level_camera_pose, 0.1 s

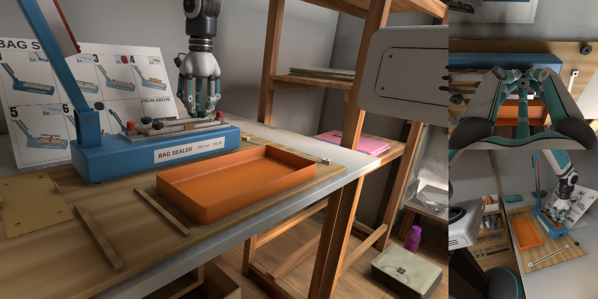R -59 152 724, 0 100 0, 98 0 -21, 22, tips 0 -19 148, 17 -6 148, 10 16 148, -11 15 147, -17 -6 147. Base. Camera 264, 2 33 94, 100 -6 0
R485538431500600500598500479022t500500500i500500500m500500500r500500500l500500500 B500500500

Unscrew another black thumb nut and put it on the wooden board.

R485538431500600500597500526004t500509494i488504492m492487491r508490492l512505492
